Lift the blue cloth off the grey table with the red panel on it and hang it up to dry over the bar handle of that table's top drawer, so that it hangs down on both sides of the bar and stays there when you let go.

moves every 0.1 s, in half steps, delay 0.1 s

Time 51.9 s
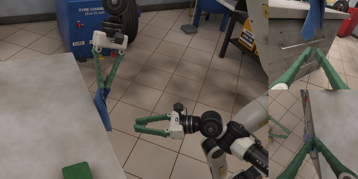C539 R489635417491591459411474463002e516554519 L518676418407531521522500598013e634657339

R500500500
hold
hold
hold
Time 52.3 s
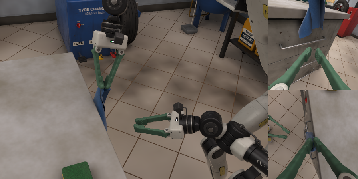C539 R488635417491591459411474463002e516554519 L518676418407531521522500598013e634657339

hold
hold
hold
hold
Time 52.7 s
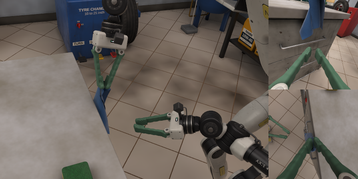C539 R489635417491591459411474463002e516554519 L518676418407531521522500598013e634657339

hold
hold
hold
hold
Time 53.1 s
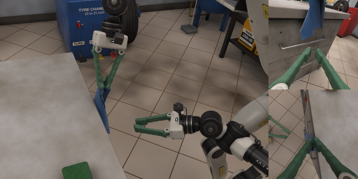C539 R489635417491591459411474463002e516554519 L518676418407531521522500598013e634657339

hold
hold
hold
hold
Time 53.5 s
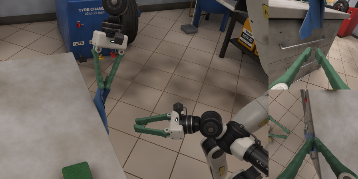C539 R489635417491591459411474463002e516554519 L518676418407531521522500598013e634657339

hold
hold
hold
hold
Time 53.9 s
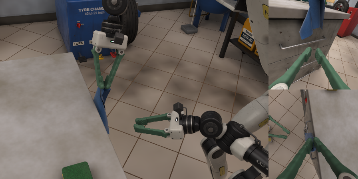C539 R489635417491591459411474463002e516554519 L518676418407531521522500598013e634657339

hold
hold
hold
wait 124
R500506500 L483504489
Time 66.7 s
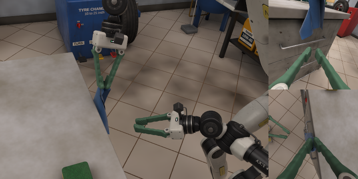C539 R489635417491591459411474463002e516554519 L518676418407531521522500598013e634657339

R500512500 L464508477
R500518500 L443514465
R500520500 L429516462
R500518500 L419512467500500500500
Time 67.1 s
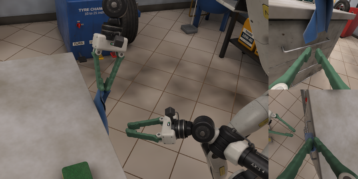C539 R489638417491591459411474463002e515556518 L507679411407531520521500598013e629654337

R500514500 L418508475
R500508500 L426504487
R500508500 L439504496
R500512500499500502500 L461508502
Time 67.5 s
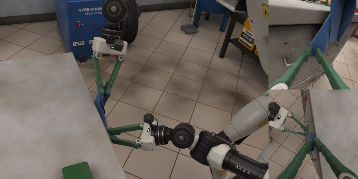C539 R489641417491591459411474463002e515557518 L491680408407531520521500598013e620650339

R502520501499500504500 L480518501
R502526501498500506500 L493524502
R502528501497500507500 L498526499
R502526501497500507500 L500520500
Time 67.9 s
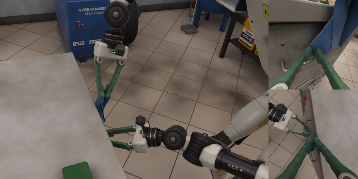C539 R489646417487590458412470463002e515561520 L488685408407531520521500598013e618650342

R502520501498500506500 L500512500
R500510500
hold
hold
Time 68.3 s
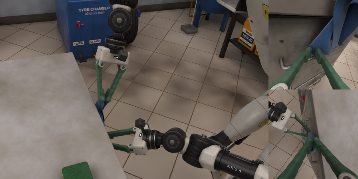C539 R489648417485589457413468464002e515563521 L488686408407531520521500598013e618650343

R500500500
hold
hold
hold
